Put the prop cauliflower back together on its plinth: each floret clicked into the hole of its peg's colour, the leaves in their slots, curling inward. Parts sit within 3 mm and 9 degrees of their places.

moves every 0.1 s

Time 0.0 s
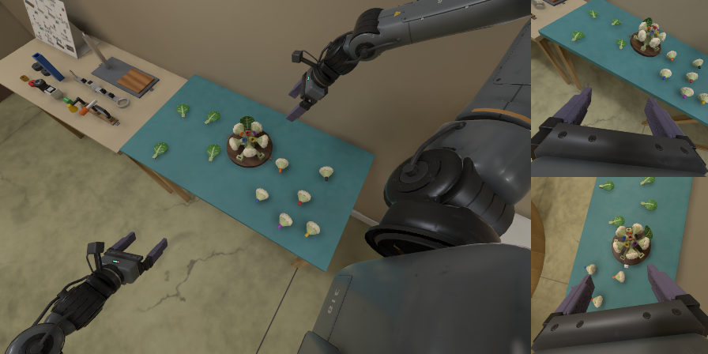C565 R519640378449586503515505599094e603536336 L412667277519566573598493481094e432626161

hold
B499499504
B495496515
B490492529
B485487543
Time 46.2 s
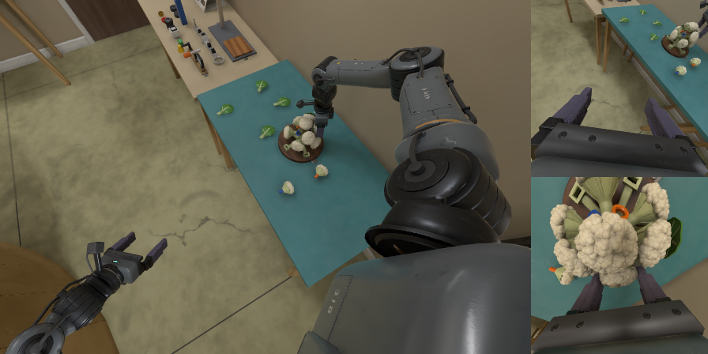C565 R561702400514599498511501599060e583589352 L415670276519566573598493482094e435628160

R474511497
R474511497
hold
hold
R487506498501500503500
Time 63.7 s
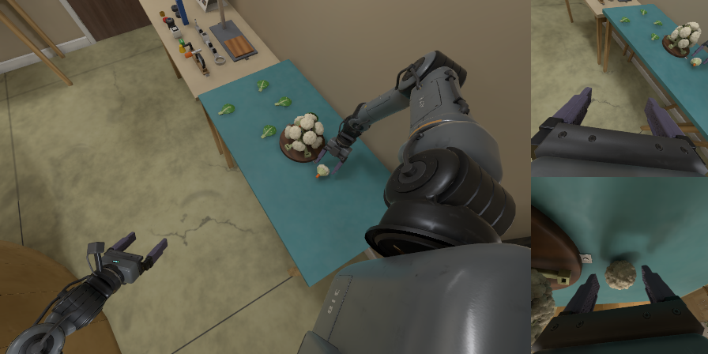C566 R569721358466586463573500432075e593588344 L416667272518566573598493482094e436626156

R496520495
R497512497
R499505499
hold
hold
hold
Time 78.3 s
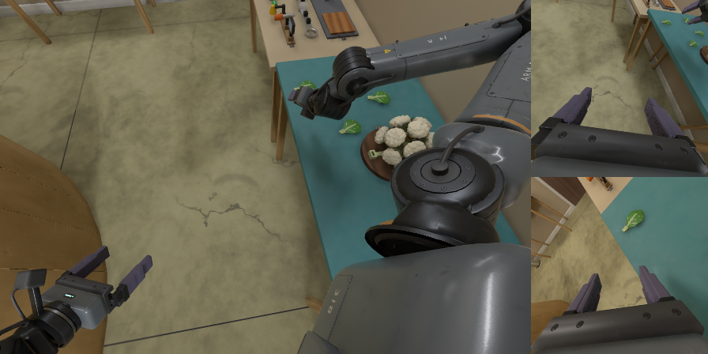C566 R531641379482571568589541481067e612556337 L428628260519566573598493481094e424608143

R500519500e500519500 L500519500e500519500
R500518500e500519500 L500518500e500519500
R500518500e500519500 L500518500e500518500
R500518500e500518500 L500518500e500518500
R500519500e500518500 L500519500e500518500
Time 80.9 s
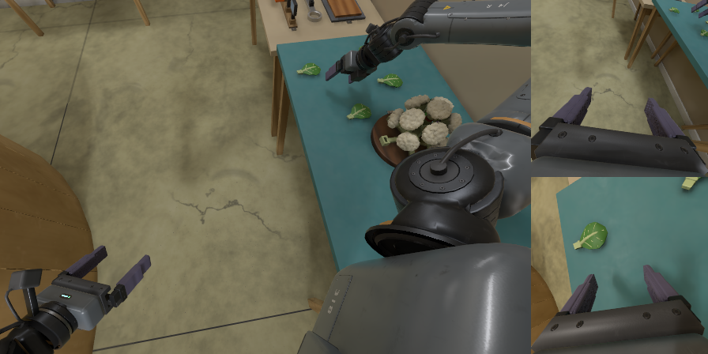C566 R566640410473586543596524513081e619544324 L424623261519566573598493480094e419605144

R548493518505483504500e509500488
R549492515507483505500e510504488
R549491512510483505500e510506489
R550492507512484504500e510508489
R551493504514485503500e511512489
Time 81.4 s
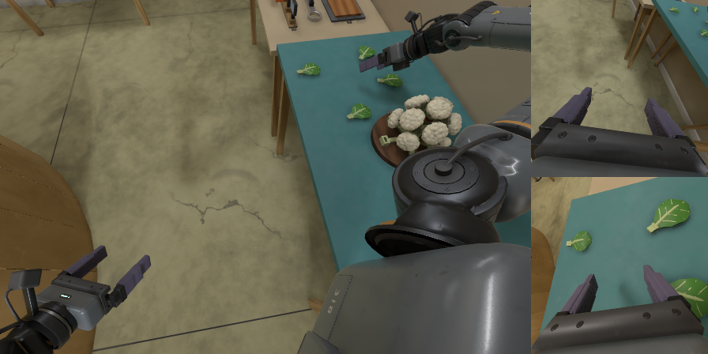C566 R593635417452577543584526547081e624545317 L424623261519566573598493480094e419605144

R551494500516485502500e512516488
R551495497517486502500e513523488
R548498493517487501500
R542502491517488500500
R529507494514491500500
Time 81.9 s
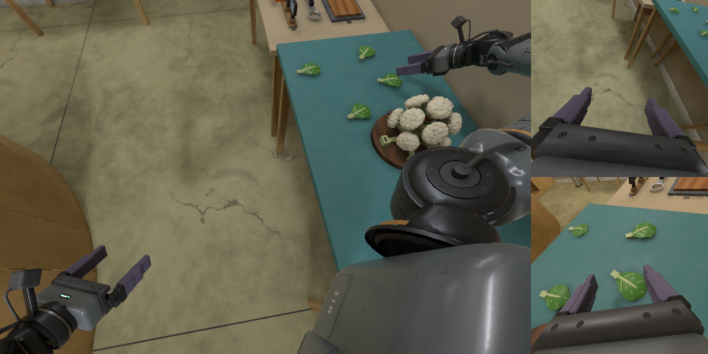C566 R620633415438560550567508574081e630557311 L424623261519566573598493480094e419605144

R516511498510495499500
R506508500505498499500
R501504501501499500500
hold
hold
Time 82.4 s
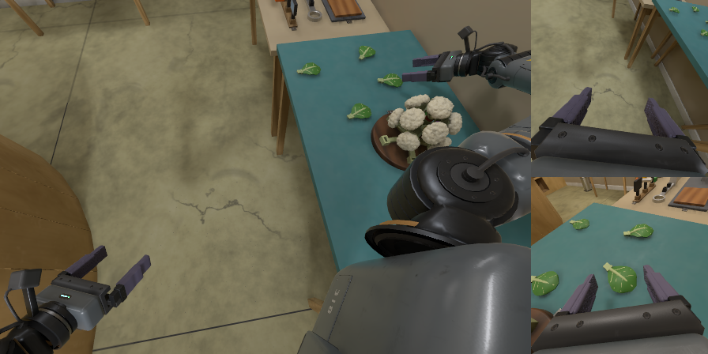C566 R625637414436556552563500578081e631564311 L424623261519566573598493480094e419605144

hold
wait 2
R501500500
hold
R501500500
hold
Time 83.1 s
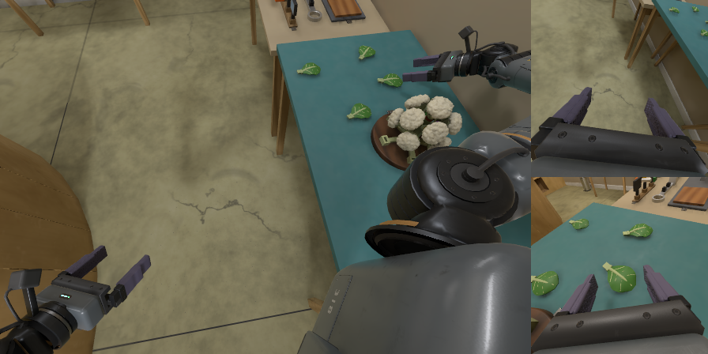C566 R625637414436556552563500577081e631564311 L424623261519566573598493480094e419605144

hold
hold
R495507503
R491514507
R487519510501501500500
R486521511
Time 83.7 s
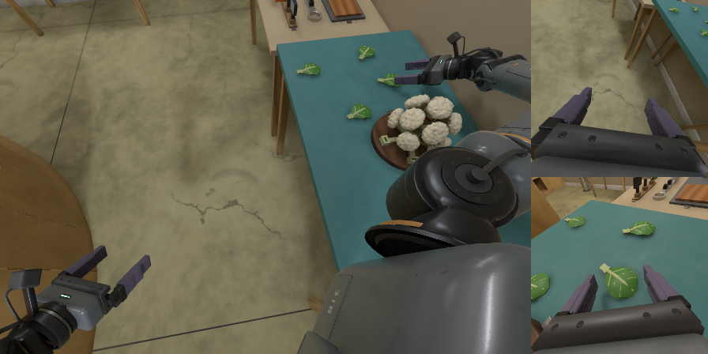C566 R621643418436556553564500577081e629568314 L424623261519566572598493480094e419605144

R488520509
R491516508
R495509505
R498504502
hold
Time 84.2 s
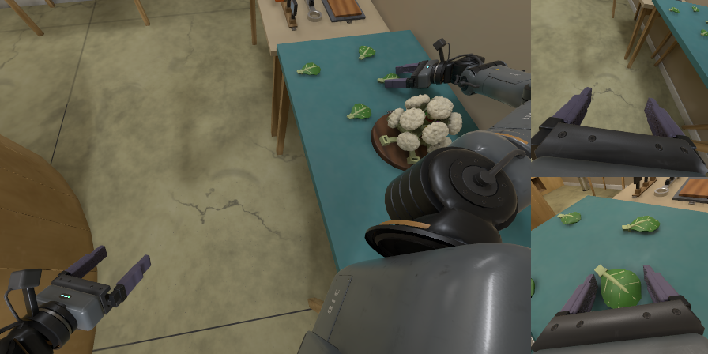C566 R617649421436556553564500577081e627573317 L424623261519566573598493480094e419605144

hold
hold
R500500500500500500497
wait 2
R500500500500500500496
hold
R500500500500500500497
hold
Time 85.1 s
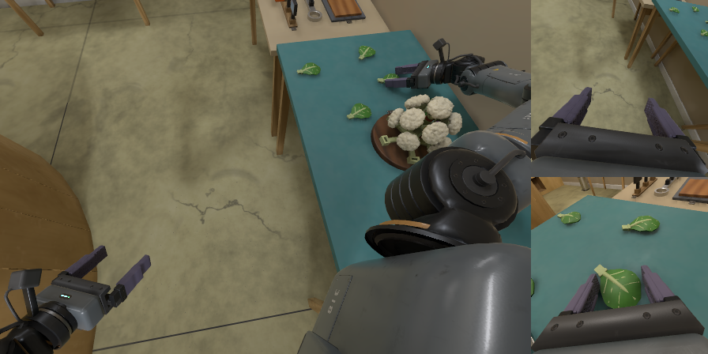C566 R617649421436556553564500577074e627573317 L424623261519566572598493480094e419605144

R500500500500500500497
hold
R500500500500500500497
hold
R500500500500500500497
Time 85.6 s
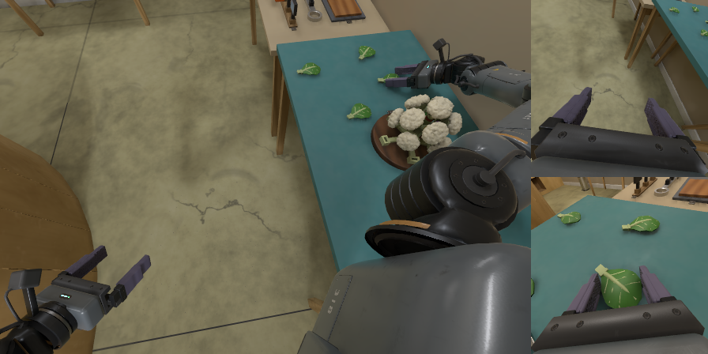C566 R617649421436556553564500577069e627573317 L424623261519566573598493480094e419605144

hold
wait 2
R500500500500500500497
R500500500500500500496
hold
hold
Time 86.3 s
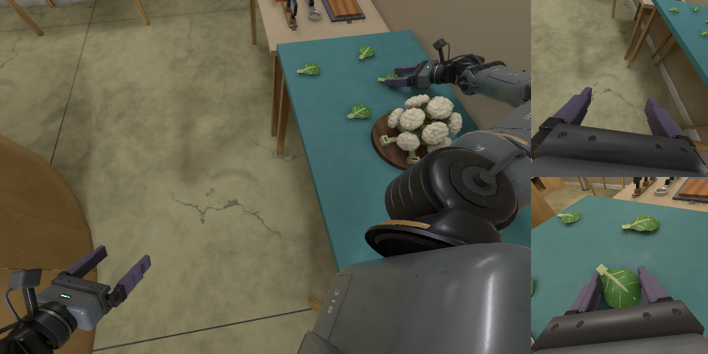C566 R617649421436556553564500577063e627573317 L424623261519566573598493480094e419605144

R499491500
R499481500499500500500
R500476498497501497497
R499476497494503493496
R497483494490505488508e496453499
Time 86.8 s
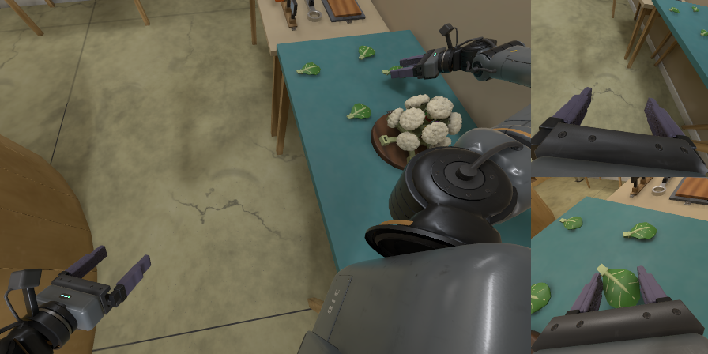C566 R617639419443564551567500575061e628561316 L424623261519566573598493480094e419605144

R494490492486506484500e489451504
R492493489484507481508e480448510
R491494486483508479500e473449513
R490493484482509478500
R489492482482510477500
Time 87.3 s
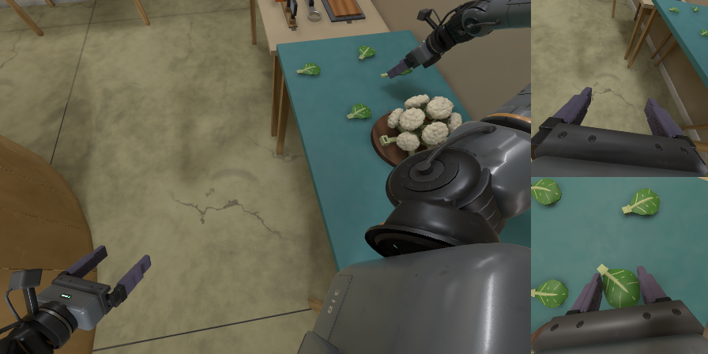C566 R612635412480593532577494564061e616534321 L424623261519566573598493480094e419605144

R488492480482510476500
R487491478483511475500
R487490478483511475500
R487490478484511475500
R487490478485511475500
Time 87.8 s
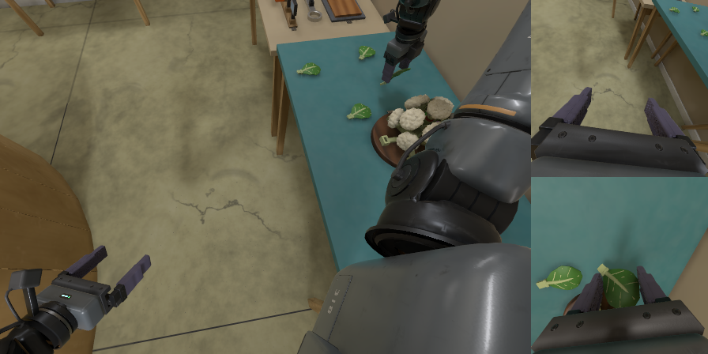C566 R605629400530596501581474552060e592521334 L424623261519566572598493480094e419605144

R489490479486510476500
R491491481487509477500
R492492483487509477500
R493493483488509477500
R495495482489508477500
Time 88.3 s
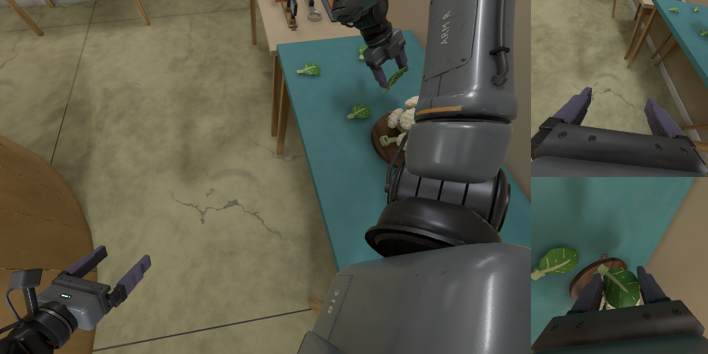C566 R600625390565571472573452548060e563529348 L424623261519566572598493481094e419605144

R497496480489508476500
R502502478492506482500
R507510477496502492500e484508502
R511512479498501498500e494496498
R511511482e498494498
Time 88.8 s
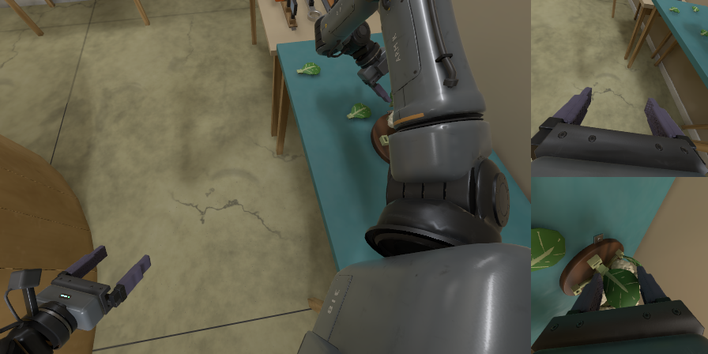C565 R607629379576552461565442549060e552540352 L431624259518566573598493482094e427606142

R506508488500500500500e501496499
R502504494e502497499
hold
hold
R503502497500500499500
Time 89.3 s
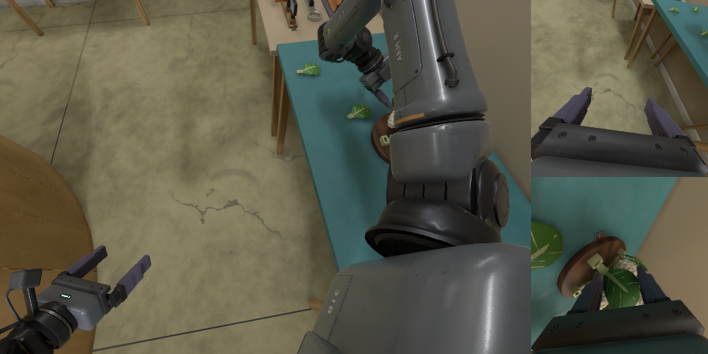C566 R604630376576552461565441548060e547537352 L424623261519566573598493480094e419605144

R504504494500500498500
R504505493500500498500
R503505495500500498500
R501505497
R500505499
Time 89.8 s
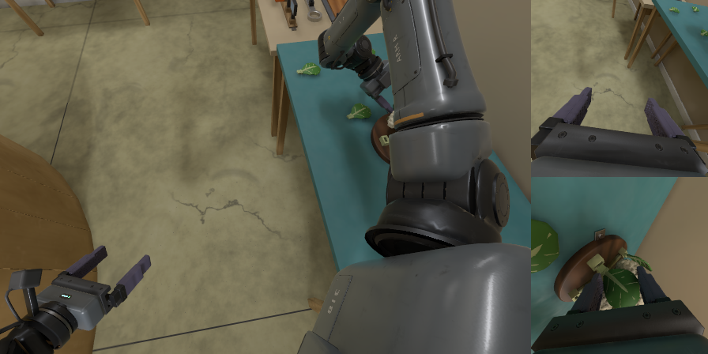C566 R605632373577549460563440548060e548539353 L424623261519566572598493480094e419605144

R500506500
R500507501
R500507500
R500506500500500500508
R500505500
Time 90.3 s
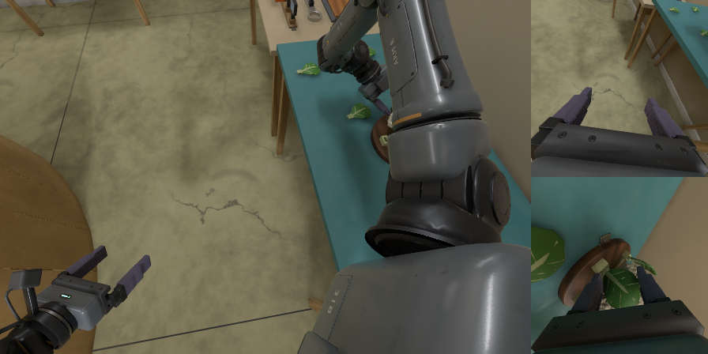C566 R605636373577549460563440548060e548542354 L424623261519566572598493480094e419605144

R500503500
hold
hold
hold
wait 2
R500500500500500499520
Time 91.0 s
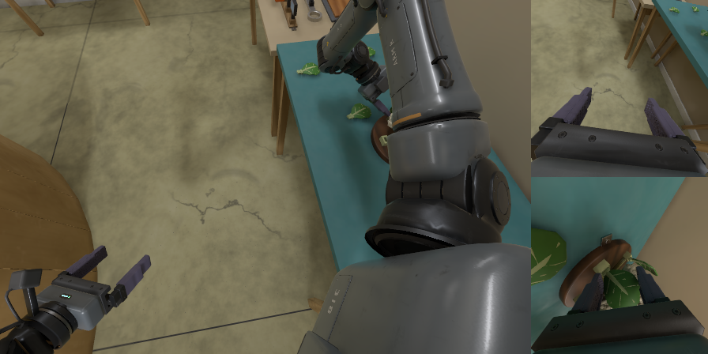C566 R605636373577549460563440548059e548542354 L424623261519566573598493480094e419605144

R499501501
R497501506
R495500511
R493500512
R494500510
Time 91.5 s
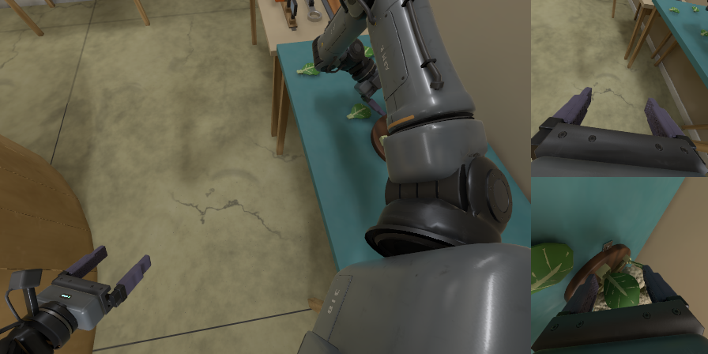C566 R603637377578549460563439548079e545546355 L424623261519566573598493480094e419605144

R496500506
R499500502
hold
hold
hold
R495500497500500501460
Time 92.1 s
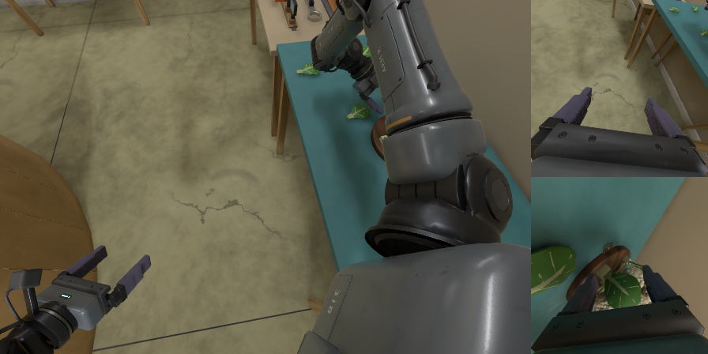C566 R602637378578549460563439548079e543547355 L424623261519566573598493480094e419605144

R490500494500501501460
R489499492500501500460
R492500491499500500500
R498500491
R503500492500500500464
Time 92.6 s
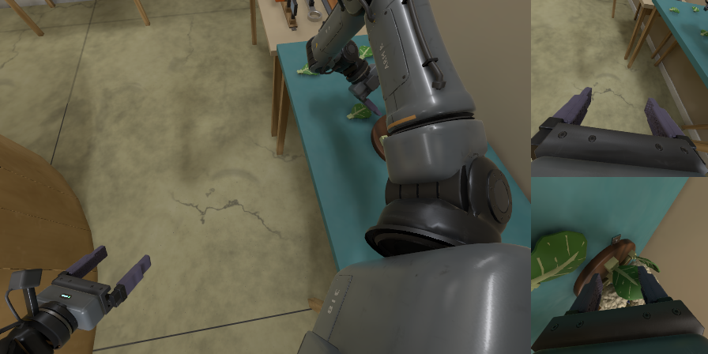C566 R598637374577549460564440549056e543544354 L424623261519566572598493480094e419605144

R504500494
R502500496
R500500499
R499500502
R498500503
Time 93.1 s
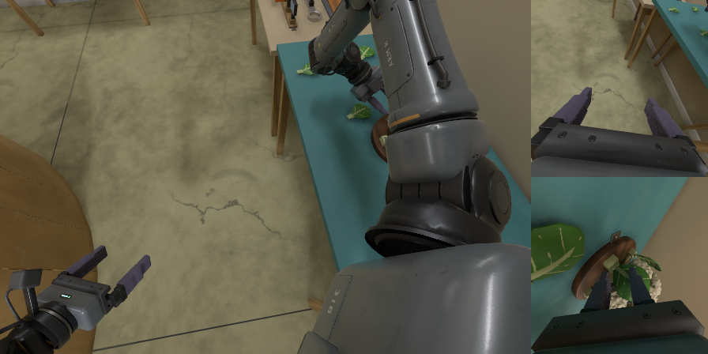C566 R599637373577549460564440548034e545543354 L424623261519566572598493480094e419605144

R498500504
R498500505
R498500504
R498500503
hold
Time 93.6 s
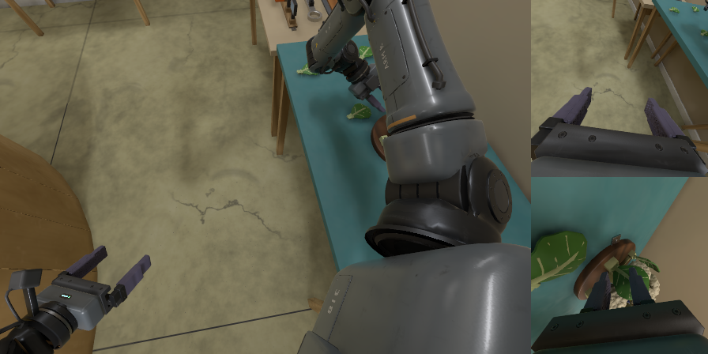C566 R598637375577549460564440548034e543544354 L424623261519566572598493480094e419605144

hold
hold
R493497506500500500540
R486494514500500500540
R482490520502500500540
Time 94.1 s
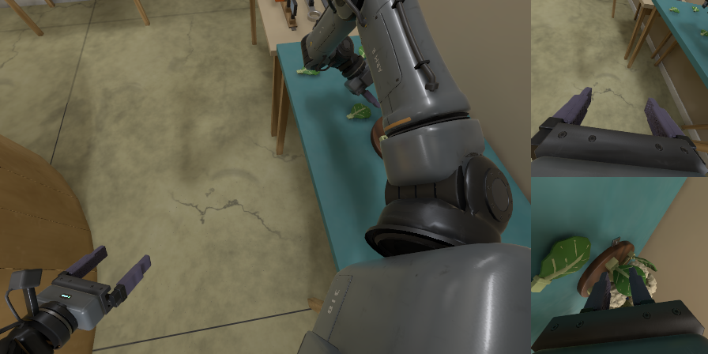C565 R599636379578549461563440549034e545547353 L430624259518566573598493482094e427606142

R482485524506501501540
R488477530516502503540
R495471535526504504536
R500473540530506506500
R502479543531507508500
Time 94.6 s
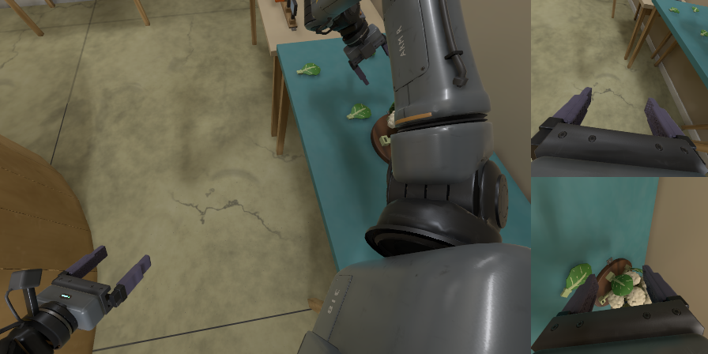C566 R590622398570568479571432516079e545534351 L424623261519566573598493480094e419605144

R503487547532508509500
R504495551531509510500
R504504553529510512500
R503510553529510515500
R503516551528511516500
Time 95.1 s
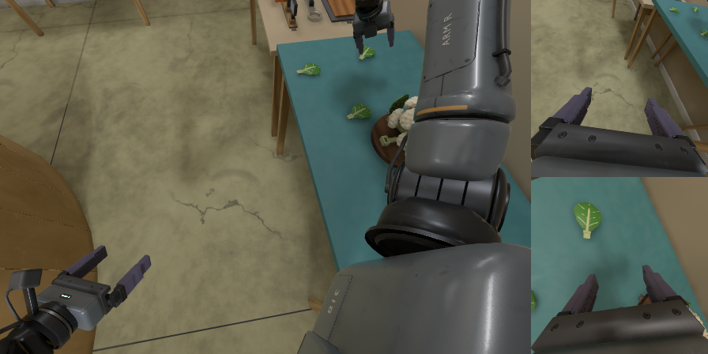C566 R592622426551585512583455466079e564532350 L424623261519566573598493480094e419605144

R503519548526512518500
R502520541523511518500
R502520534520510517500
R502519525515507514500
R502518516509505509500
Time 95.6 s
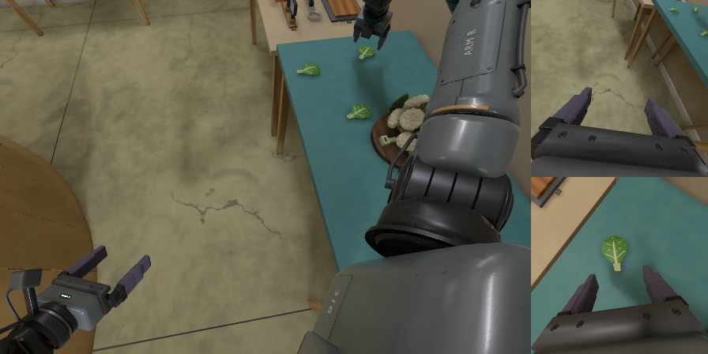C566 R594632445530589536581497441079e581543350 L424623261519566573598493480094e419605144

R501512508505502504500
R500505503
R499502501
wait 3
R500500500500500500464
hold
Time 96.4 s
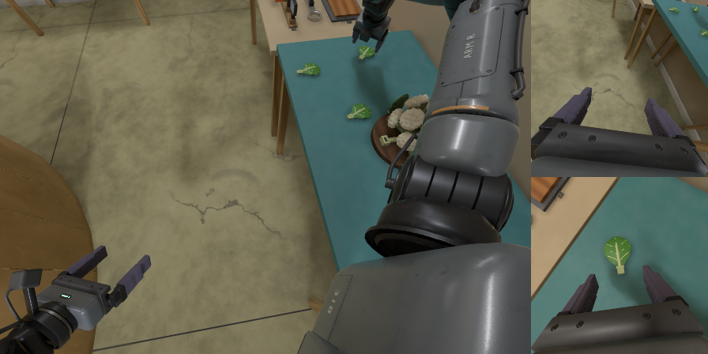C566 R594635446528588538580500440079e583546350 L424623261519566573598493480094e419605144

hold
hold
hold
hold
hold
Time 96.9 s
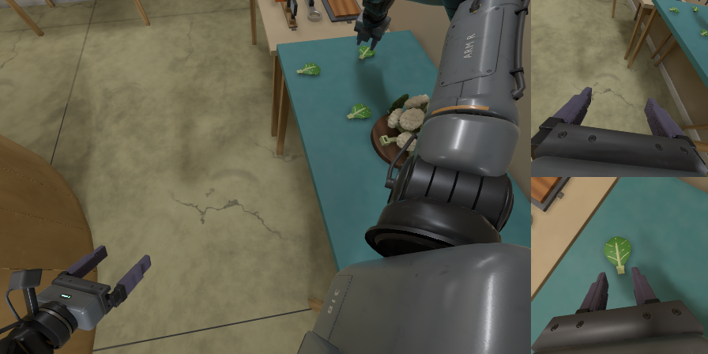C566 R594635446528588538580500440043e583546350 L424623261519566573598493480094e419605144

hold
R501504501
R503513504
R504521506
R505525507
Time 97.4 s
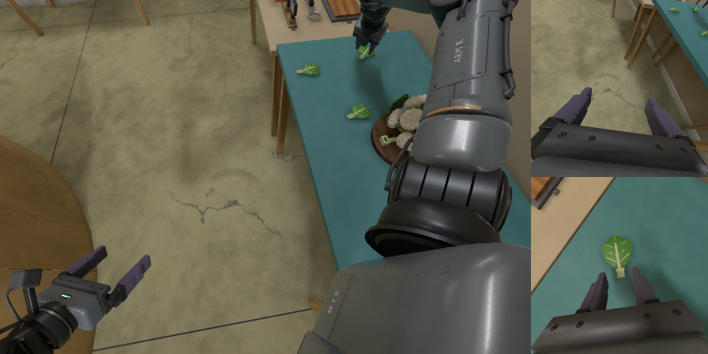C566 R595641448528588538580500440043e582551352 L424623261519566572598493481094e419605144

R505526507499500501500
R505522507
R504516505
R501508502
R500503501
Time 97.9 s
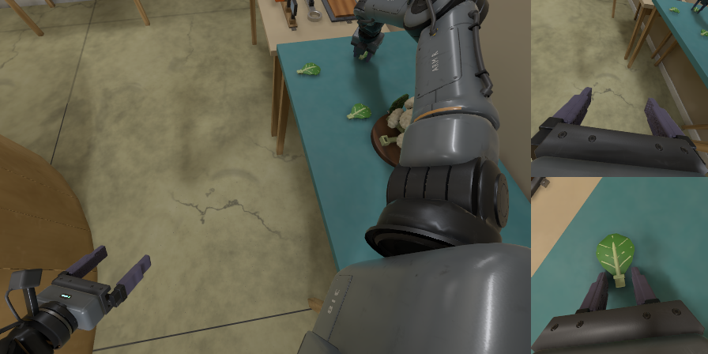C566 R597650450528589537580500440043e577559355 L424623261519566572598493480094e419605144

hold
hold
hold
R500500500500500499497
hold
hold
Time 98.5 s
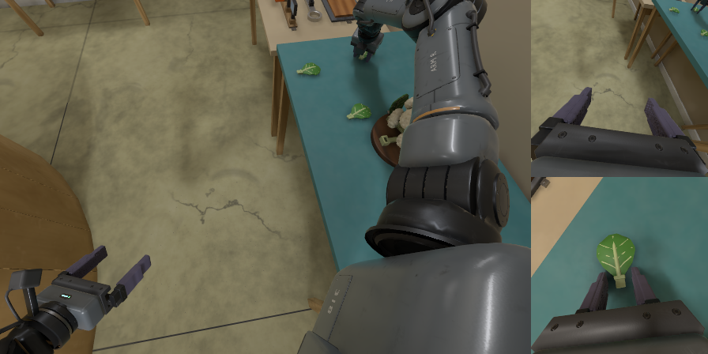C566 R597650451528588537580499440040e576559355 L424623261519566573598493480094e419605144

R500499500500500501497
hold
R500500500500500500497
hold
R500500500500500500497
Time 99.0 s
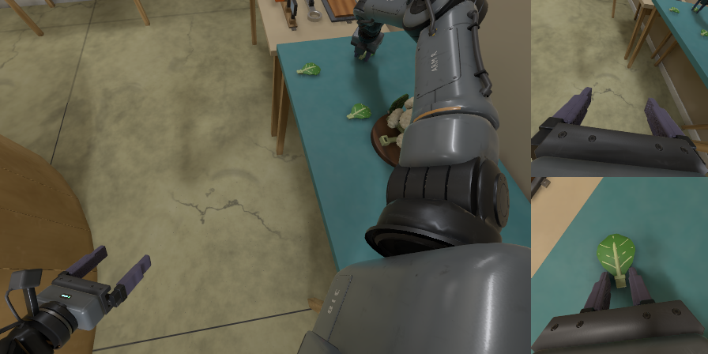C566 R597650451528589537580500440034e577559355 L424623261519566573598493480094e419605144

hold
R501500499500500500497
hold
R500501500500500500497
hold
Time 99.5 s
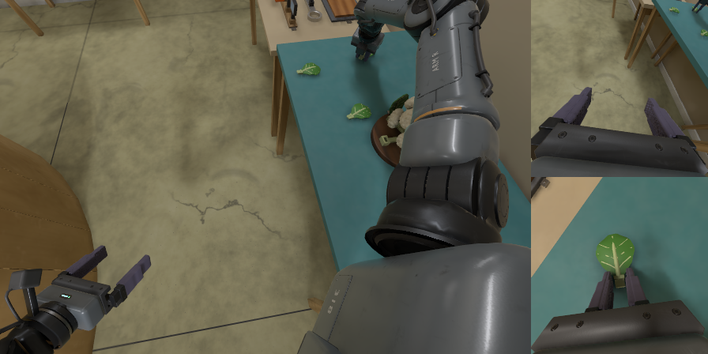C566 R597650450528589537580500440025e577559355 L424623261519566572598493480094e419605144

R499500500500500500497
hold
R500500500500500500497
hold
R500500500500500500497
hold
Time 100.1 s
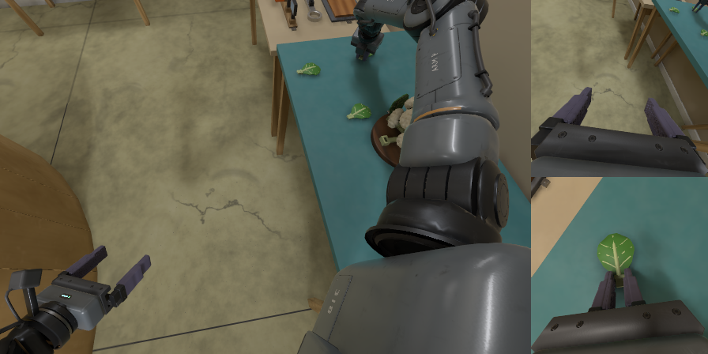C566 R597650450528589537580500440018e577559355 L424623261519566573598493480094e419605144

hold
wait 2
R500490500
R500480499
R497474497500500500497
R494472492500501500496
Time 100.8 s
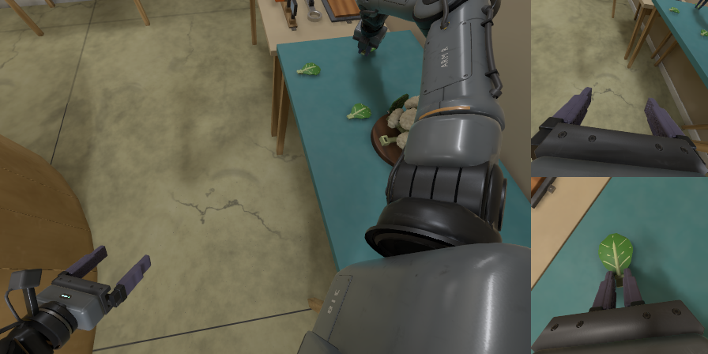C566 R596643450528589537580500440017e580554353 L424623261519566573598493480094e419605144

R487477483500502500508e511473491
R482485474500503500500e510469489
R479489469500504500500e509472489
R476492464499504500500e509475488
R472494459499504500500e508477488
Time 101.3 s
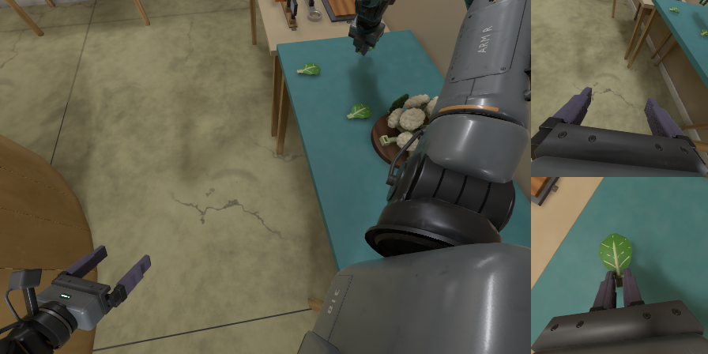C566 R586634435530588536577500436017e586539347 L424623261519566572598493480094e419605144

R470496457500504500500e505479489
R470497457500504500500
R470498457499503500500
R469499458499503501500
R469500458499504501500
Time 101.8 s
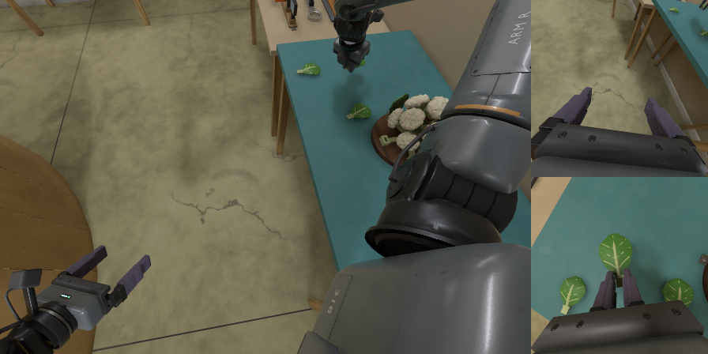C566 R570633412532588534572500431017e588530342 L424623261519566572598493480094e419605144

R469501457499504500500
R469502457500503500500
R469503458500503500500e487496504
R469504458500504500500e475490504
R470507458499505500500e465486504
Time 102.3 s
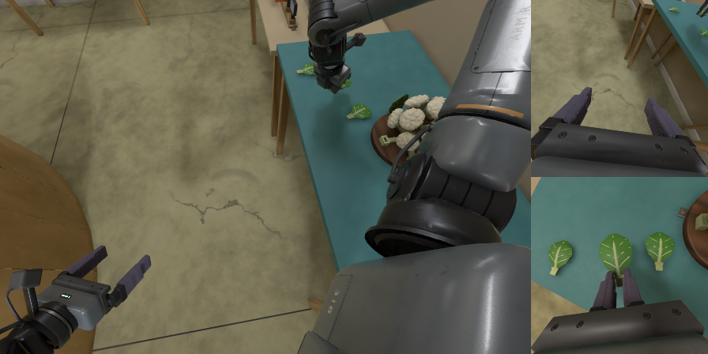C565 R558635388534588533568501427017e587529343 L431624259518566573598493482094e427606142

R471513460499505500500e464491506
R475518466499504500500e469502510
R485525478e478512512
R494528491500501501500
R499526498
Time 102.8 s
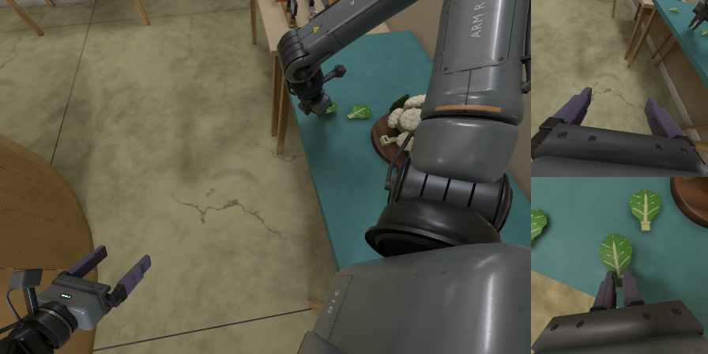C566 R543645373537588529563500422017e567529348 L424623261519566572598493480094e419605144

R500520500
R499511500
R499504500500500500500
hold
hold
R501501500500500500540
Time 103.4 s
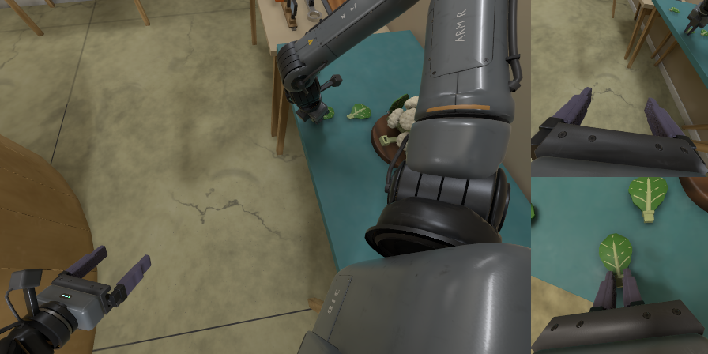C566 R543650373536588530563500422017e565533350 L424623261519566573598493480094e419605144

R501501500500500500540
R501501500500500500540
R500501500500500500540
R500501500500500500540
R500500500500500500540
R500499500500500500531
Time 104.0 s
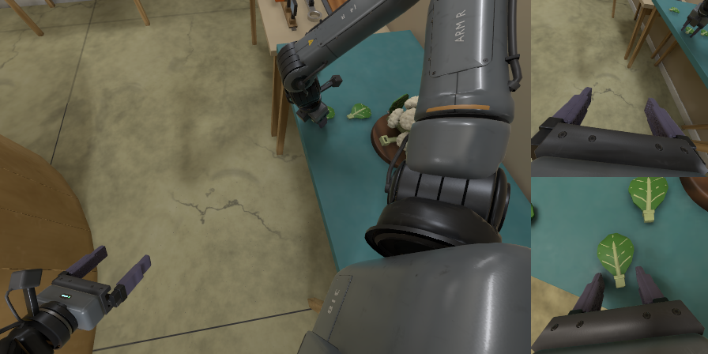C566 R543651373536588530563500422057e565533350 L424623261519566572598493480094e419605144

hold
hold
hold
hold
hold
R500498500
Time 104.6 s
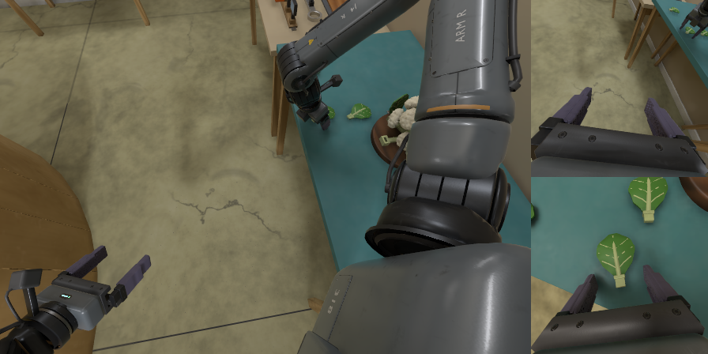C566 R543650373536588530563500422081e565533350 L424623261519566573598493480094e419605144

R498489498
R495480496
R493474495
R493474496498497500500
R496481498491489499500
